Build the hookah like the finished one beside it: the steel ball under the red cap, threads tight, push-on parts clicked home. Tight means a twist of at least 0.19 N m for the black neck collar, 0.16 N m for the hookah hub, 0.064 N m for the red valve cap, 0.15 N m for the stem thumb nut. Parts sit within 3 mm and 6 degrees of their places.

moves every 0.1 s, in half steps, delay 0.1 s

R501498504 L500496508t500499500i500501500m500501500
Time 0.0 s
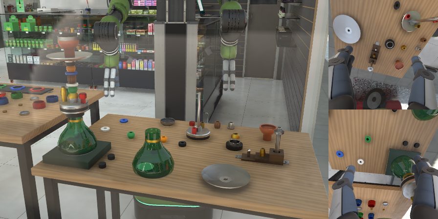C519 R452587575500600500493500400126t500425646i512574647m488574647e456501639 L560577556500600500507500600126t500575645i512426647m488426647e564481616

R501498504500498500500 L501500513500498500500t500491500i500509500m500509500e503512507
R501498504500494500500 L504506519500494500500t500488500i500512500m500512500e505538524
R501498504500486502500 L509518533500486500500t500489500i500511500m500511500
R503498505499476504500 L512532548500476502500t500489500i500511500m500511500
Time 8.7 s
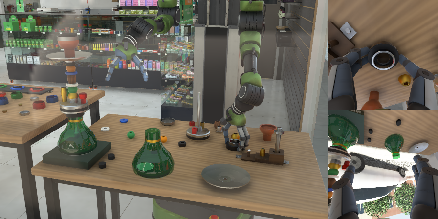C519 R466576575507576436599500511126t500425646i512574647m488574647e508524693 L573644568501600500445500584061t500540645i512462646m488462647e592528614

Lt500482497i500514498m500515498
Li500515498
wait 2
L501494502
L500486500
L492472496501496502500
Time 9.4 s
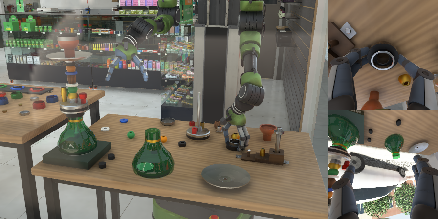C519 R466576575507576436599500511126t500425646i512574647m488574647e508524693 L573643568500600500445500584059t500539645i512462646m488462646e592528614

L480458490501490502500
L459444478500478500500
L440432465498468501500
L419426453498456501500
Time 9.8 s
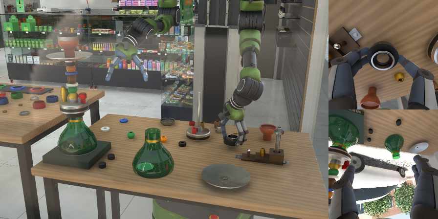C519 R466576575507576436599500510126t500425646i512574647m488574647e508524693 L566633563500600500434501575059t500539645i512462646m488462646e593527618

L406426445500450500500
L398426439501446502500
L395426438501444502500
L394424441501444502500
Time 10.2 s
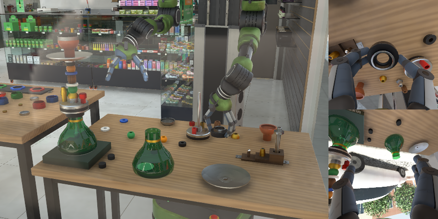C519 R466576575507576436599500510126t500425646i512574647m488574647e508524693 L549621553501600500414501551059t500539645i512462646m488462646e595528616

L394424440501444502500
L394424440499444503500
L396426440499444503500
L395426438499444503500
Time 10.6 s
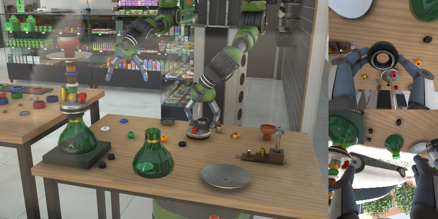C519 R466576575507576436599500510126t500425646i512574647m488574647e508524693 L531608542501600500402501521059t500539645i512462646m488462646e593528610

L396426440501444502500
L396424440501444502500
L394424441501444502500
L394424441498444501500
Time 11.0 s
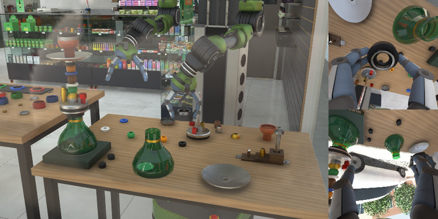C519 R466576575507576436599500510126t500425646i512574647m488574647e508524693 L512596532500600500401500488059t500539645i512462646m488462646e586528601

L396424440498444501500
L404430446499448503500
L417438452501454502500
L437452464501466502500
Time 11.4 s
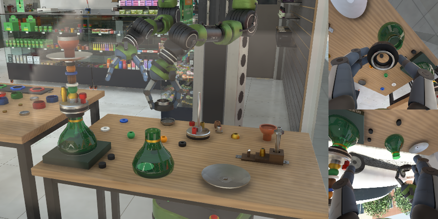C519 R465576575507576436599500510126t500425646i512574647m488574647e508524694 L498586523500600500407500462059t500539645i512462646m488462646e575526591

L456466477500476500500
L477482489
L491490497498494501500
hold
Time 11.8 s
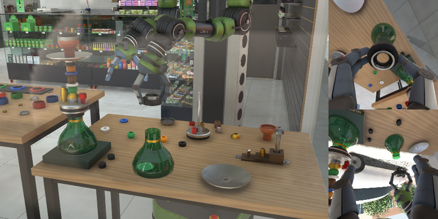C519 R465576575507576436599500510126t500425646i512574647m488574647e508524694 L492582520500600500412500452059t500539645i512462646m488462646e571524588

L503498501
hold
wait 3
L503498503
hold
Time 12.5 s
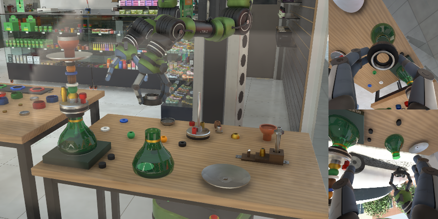C519 R465576575507576436599500510126t500425646i512574647m488574647e508524694 L492582520500600500412500452059t500539645i512462646m488462646e571524588

hold
hold
hold
R501510502e499510498 L503508501e499510498
R501526502e499528498 L503524501e499526498
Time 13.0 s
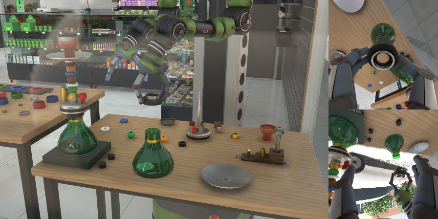C519 R466576575507576436599500511126t500425646i512574647m488574647e508524694 L492582520500600500412500452059t500539645i512462646m488462646e571524588

R503544501e499544498 L503544501e497542499
R502556499e499552498 L501556502e497550499
R502560499e499554498 L500560500e497552497
R501556502e499554498 L500554500e497552499
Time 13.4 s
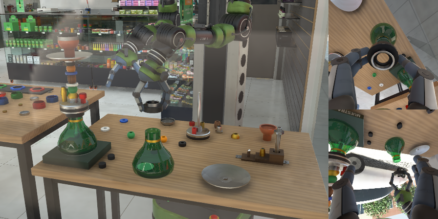C519 R466585575507576436599500510126t500425646i512574647m488574647e508532693 L492591520500600500412500452059t500539645i512462646m488462646e571532588

R501542502e500552500 L501540502e499552498
Re500536500 L503522501e499536498
hold
L503500501
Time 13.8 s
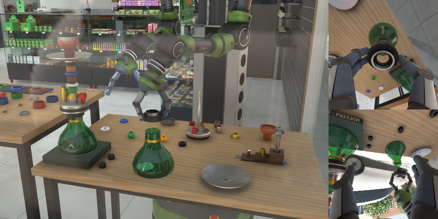C519 R465590575507576436599500511126t500425646i512574647m488574647e508539694 L492596520500600500412500452059t500539645i512462646m488462646e571539588

hold
hold
R509508489496498499500t500505500i500495500m500495500 L501506502
R519518475491498499500t500512500i500488500m500488500 L501512502
R534534449485494499500 L501526502502500499500
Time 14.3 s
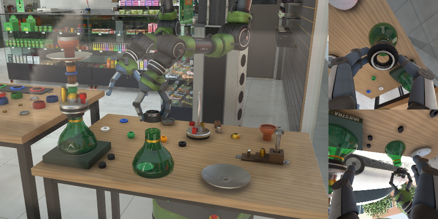C519 R467592573507575434599500511121t500430646i512568647m488568647e508539693 L492597520500600500412500452059t500539645i512462646m488462646e571539588

R547550427478492497500t500511499i500490499m500490499 L500536500
R556562410473490496500t500503500i500498500m500498500 L500542500
R562568401469490496500t500502500i500498500m500498500 L500542500
R565568396469490496500t500505501i500496501m500496501 L503536501
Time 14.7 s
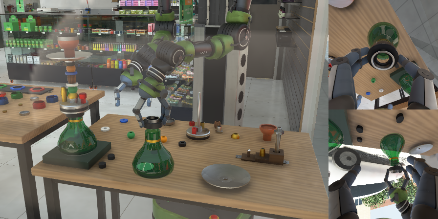C519 R475601559512565425599500516105t500439646i512560647m488560647e503541685 L492604520500600501412501452059t500539645i512462646m488462646e570539587

R566570396468490494500t500512501i500490501m500490501 L503528501
R565568396473490494500t500502500i500499500m500499500 L503518501
R559566400477490493500t500507500i500494500m500494500 L501512502
R549560401484492495500t500494499i500504499m500504499
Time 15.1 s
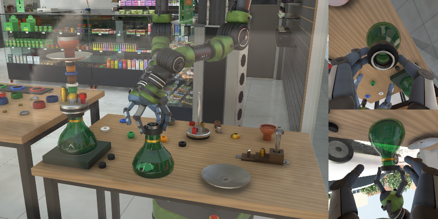C519 R486614538519550415598500522090t500447646i512554647m488554647e499543667 L492608520500600500412500452059t500539645i512462646m488462646e570538587

R541554406489494497500
R529546417
R522538432
R514526453
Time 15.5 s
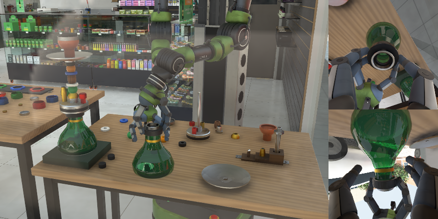C519 R491621525520547414597501524100t500441646i512558647m488558647e499540644 L492608520500600500412501452059t500539645i512462646m488462646e570538587

R510516472
hold
R501502496
hold
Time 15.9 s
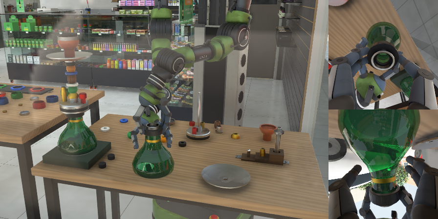C519 R492623521520547414597501523100t500441646i512558647m488558647e499537635 L492608520500600500412501452059t500539645i512462646m488462646e570538587

hold
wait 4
R499496504
hold
hold
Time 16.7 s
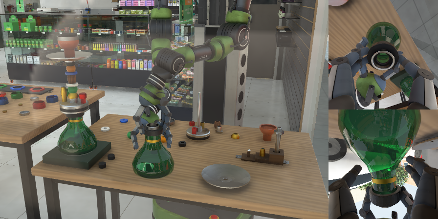C519 R492623522520547414597501524100t500441646i512558647m488558647e499537636 L492608520500600501412501452059t500539645i512462646m488462646e570538587

R501498502
hold
hold
Rt500505500i500495500m500495500 L501500502500526500500
L501500502500554500500
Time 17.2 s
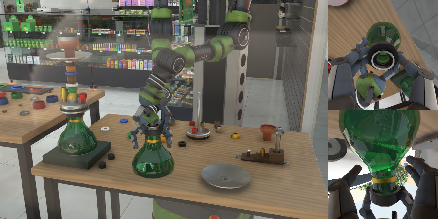C519 R492623522520547414597501523099t500441646i512557647m488557647e499537636 L492608520501600501411501455059t500539645i512462646m488462646e570538586

Rt500505500i500495500m500495500 L501502502500582500500
Rt500505500i500495500m500495500 L501502502500596500500
Rt500505500i500495500m500495500 L501502502501604502500
Rt500505500i500495500m500495500 L501500502501608502500
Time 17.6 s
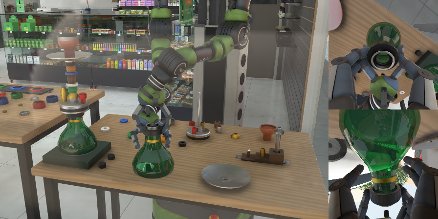C519 R492623522520547414597501523084t500449645i512550647m488550646e499537636 L492608520501600500401501512059t500539645i512462646m488462646e567536581

Rt500505500i500495500m500495500 L501500504501608502500
Rt500505500i500495500m500495500 L501500504501608502500
Rt500505500i500499500m500495500 L501502504503608501500
Rt500505500m500495500 L501500502502608499500
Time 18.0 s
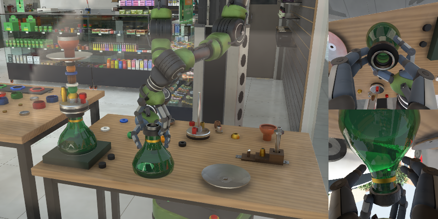C519 R492623522520547414597501524075t500454645i512548646m488545646e499537636 L492608520500600499427501569059t500539645i512462646m488462646e561531573

Rt500505500m500495500 L501500504502608499500
Rt500505500m500495500 L501500504500608500500
Rt500505500m500495500 L501500504502608499500
Rt500499500m500495500 L501500504502608499500
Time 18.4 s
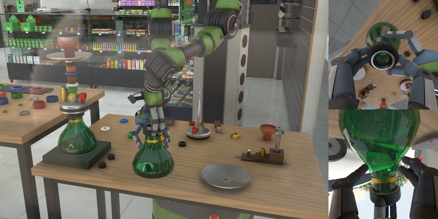C519 R492623522520547414597501523069t500458646i512549646m488540646e499537636 L492609520500600499474501597059t500539645i512462646m488462646e552523564

Rt500499500m500495500 L501500504502600499500
Rm500495500 L501500504500588500500
Rm500495500 L501500504500558500500
Rm500499500 L501500504499530498500
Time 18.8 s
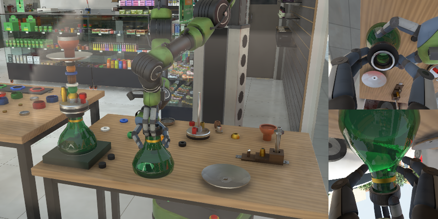C519 R492623522520547414597501524068t500457646i512549646m488535647e499537636 L492609520499600500528501596059t500539645i512462646m488462646e543514558

Rt500507499i500494500m500496499
Rt500514498i500489500m500491498
Rt500518497i500486500m500487498
hold
Rt500525495i500480498m500481496 Lt500491499i500507499m500507499
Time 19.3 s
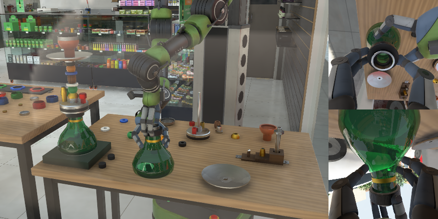C519 R492623521521547414597501524063t500460645i512547646m488534646e499537636 L492609520500600500530501595060t500539645i512462646m488462646e542513558

Rt500531492i500474497m500476494 Lt500501500i500501500m500501500
Rt500532492m500475494 L501500504498482501500t500502500i500499500m500499500
Rt500534490i500471496m500473493 L501500502496450499500t500503500i500497500m500498500
L501500504492416501500t500503500i500496500m500496500
L503498503489388499500t500504500i500495500m500495500
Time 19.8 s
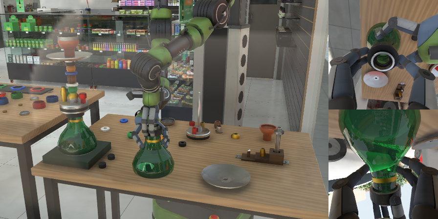C519 R492623521521547414597500524062t500461645i512546646m488534646e499537636 L492609520500600497507503600066t500542645i512460646m488459646e546518561

L503498503491374499500m500496500
L501496504492366496500
L501498502494364496500
L499498503495364497500
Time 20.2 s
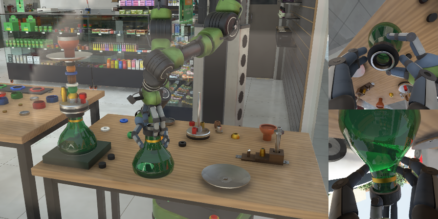C519 R492623521521547414597500524062t500461645i512546646m488534646e499537636 L492609520507600494429509570072t500545645i512456646m488456646e557529571

L499498503497370499500
L501498502497378499500
L501498502500406500500
L499498503498444501500
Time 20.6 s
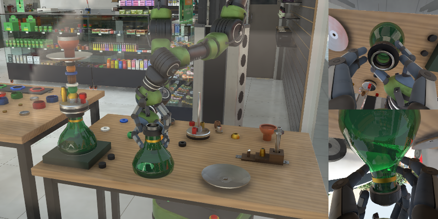C519 R492623521521547414597500524062t500461645i512546646m488534646e499537636 L492609520511599499402511517072t500545645i512456646m488456646e563534578

L499498503498476501500
hold
hold
L503500501500500500500
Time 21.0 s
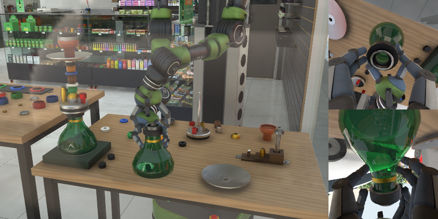C519 R492623521521547414597500524062t500461645i512546646m488534646e499537636 L492609520510599499401510506072t500545645i512456646m488456646e564535580

Lt500495500i500504500m500504500
Li500505500m500505500
L501498502500502500500t500494500i500505500m500505500
Lt500495500i500505500m500505500
L501498504500508500500t500500501i500505500m500505500
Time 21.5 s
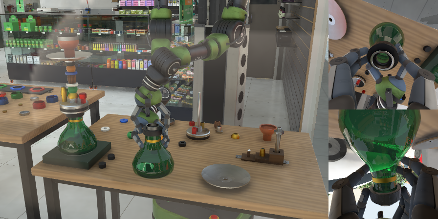C519 R492623521521547414597500524062t500461645i512546646m488534646e499537636 L492609520510599499401510507063t500541645i512461647m488460646e564535579

L501498504500534500500t500499500i500501500m500501500
L501498504500566500500t500492500i500505500m500505500
L501498502500598500500t500484498i500509499m500509499
L501500504500618500500t500481496i500513498m500512498
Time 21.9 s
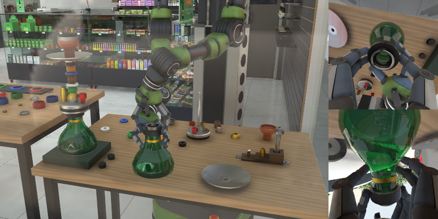C519 R492623521521547414597500524062t500461645i512546646m488534646e499537636 L492609520510599496408511537062t500540646i512462647m488462647e562533577

L503500503500630500500
L503498503502634499500t500482497i500514498m500513498
L503498501502636499500m500514498
L503498501502636499500
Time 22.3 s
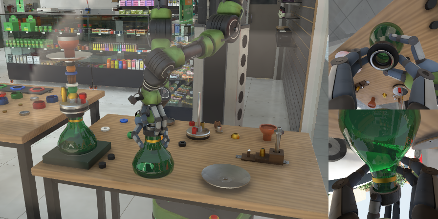C519 R492623521521547414597500524062t500461645i512546646m488534646e499537636 L492609520505599490459511591060t500539645i512462647m488462646e555528570

L503498501502636499500
L503498501502634499500
L503498501502634499500
L503498501500636500500
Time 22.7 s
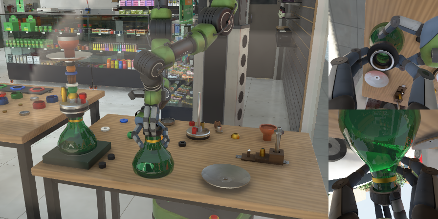C519 R492623521521547414597500524062t500461645i512546646m488534646e499537636 L492609520495599491545511589060t500540645i512462646m488462646e547522565

L503498501500636500500
L502498499499636498500
L500498500499636498500
L500498500497636499500
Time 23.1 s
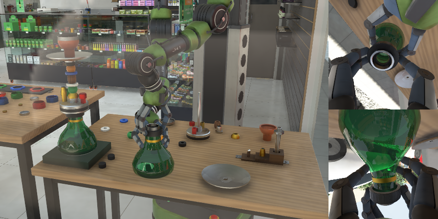C519 R492623521521547414597500524062t500461645i512546646m488534646e499537636 L493609520490599497591511540060t500540645i512462647m488462646e544521567

L500498500497638499500
L500498500497638499500
L500498500497638499500
L500498500498636501500
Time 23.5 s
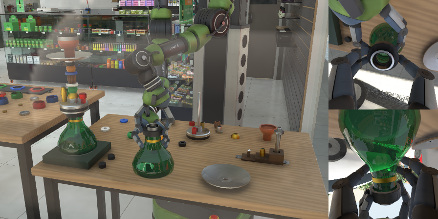C519 R492623521521547414597500524062t500461645i512546646m488534646e499537636 L492609520490599505592511462060t500540645i512462647m488462646e548526574

Rt500533491m500472492 L498498501498636501500
L499498503498636501500
L499498503496638501500
L499498503497638503500
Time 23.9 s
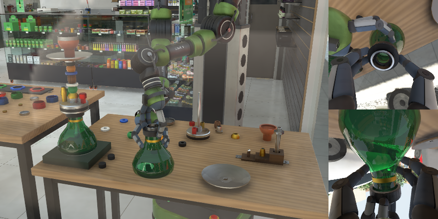C519 R492623521521547414597500524062t500461645i512546646m488534646e499537636 L492609520498599511528512405060t500540645i512463647m488462646e555532580

L499498503499638503500
L499498503499634503500
L499500503499624503500
L499498503499608504500
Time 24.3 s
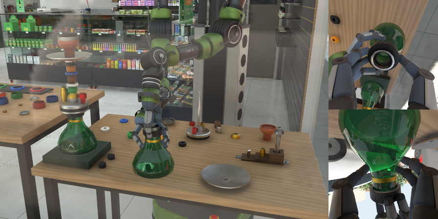C519 R492623521521547414597500524062t500461645i512546646m488534646e499537636 L492609520506599510454512412060t500540645i512463647m488463646e562536584

L499498503499574504500
hold
L501498502499514503500
hold
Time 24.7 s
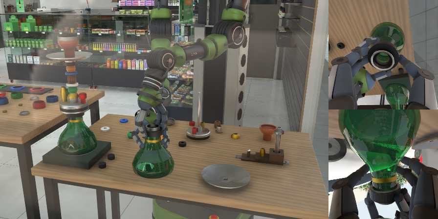C519 R492623521521547414597500524062t500461645i512546646m488534646e499537636 L492609520507599508434511425060t500540645i512463647m488463646e565536584

hold
hold
L501498502500498500500t500490499i500506499m500506499
L501498502500492500500t500501500i500501500m500501500
L501498502500466500500t500502500i500499500m500499500
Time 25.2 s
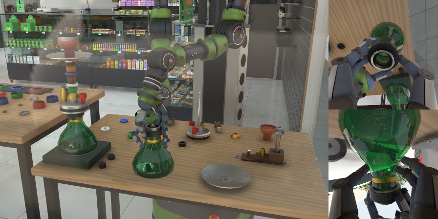C519 R492623521521547414597500524062t500461645i512546646m488534646e499537636 L492609520507599508436511424063t500542645i512462647m488462646e565536584

L503498501500434500500t500503500i500497500m500497500
L503498501500402500500t500503500i500496500m500496500
L502498499500382500500t500503500i500494500m500495500
L502498499499370498500t500503500
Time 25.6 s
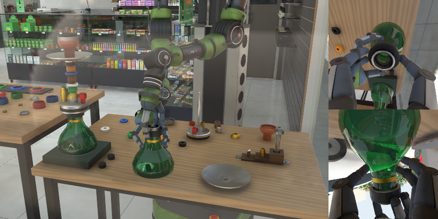C519 R492623521521547414597500524062t500461645i512546646m488534646e499537636 L493609520501599512487512402070t500545645i512458647m488458646e562535584

L500498500497366499500t500501500i500497500
L500498500497364499500
L501498502497364499500t500499500
L503498501499364498500
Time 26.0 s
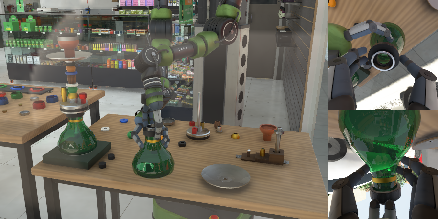C519 R492623521521547414597500524062t500461645i512546646m488534646e499537636 L492610520494599509553511416072t500546645i512456647m488456646e554531580

L503498501499364498500
L503498501499364498500
L503496501499364498500
L503496503499366498500
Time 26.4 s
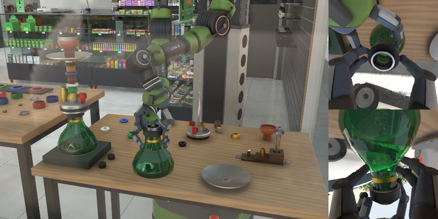C519 R492623521521547414597500524062t500461645i512546646m488534646e499537636 L492610520489599502597511480072t500545645i512456647m488456646e546525573

L503496501502366499500
L503498503502366499500
L501498504502364499500
L501498504501364497500
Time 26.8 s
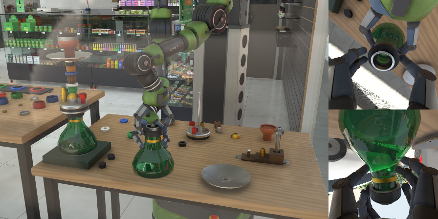C519 R492623521521547414597500524062t500461645i512546646m488534646e499537636 L492610520491599494583511555072t500545645i512456647m488456646e544520566

L501498502500364500500
L501498502500364500500
L501498502500364500500
L501498502502366499500
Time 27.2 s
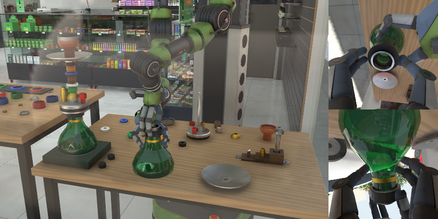C519 R492623521521547414597500524062t500461645i512546646m488534646e499537636 L492610520498599489518511598072t500545645i512456647m488456646e548522566

L501498502502366499500
L501498502501364502500
L501498504501364502500
L501498504501364502500
